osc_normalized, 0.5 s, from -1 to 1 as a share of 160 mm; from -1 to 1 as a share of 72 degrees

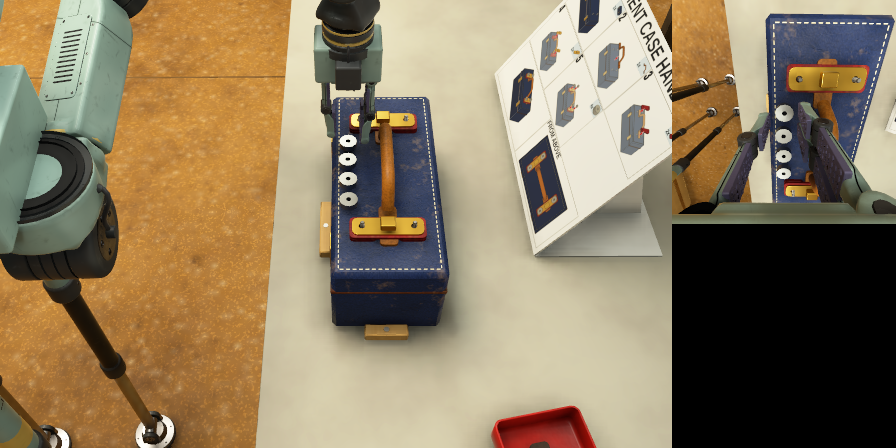R 586 176 977, 0 0 -100, 100 -8 0, 33. Base. Camera 521 -524 1639, 4 62 -78, 100 -8 -1

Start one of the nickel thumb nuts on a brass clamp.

[-0.003, 0.004, -0.123, 0.000, 0.000, 0.000, 0.46, 0.000, 0.000, 0.000]
